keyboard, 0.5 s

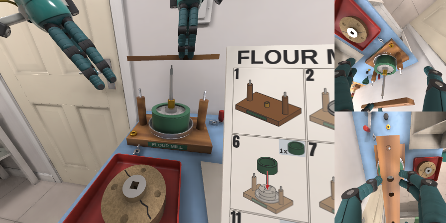R 52 -21 348, 0 100 -1, -15 -1 -99, 33, tips 0 -25 144, 12 25 146, -12 25 146. L -154 29 260, 35 90 25, -59 0 81, 126, tips 0 82 141, 12 -81 142, -12 -81 142. Base. Head -14 24. Camera 1066, 0 41 91, 100 0 0

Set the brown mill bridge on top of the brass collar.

R> f6 x15
